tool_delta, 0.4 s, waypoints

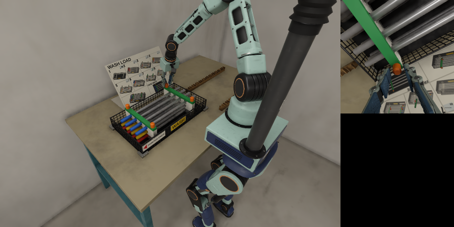R -28 615 1011, -13 96 23, -86 0 -50, 36. Base. Camera 752, -1 65 76, 100 1 0

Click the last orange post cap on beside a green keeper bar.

R489499428499507500547 B500500500
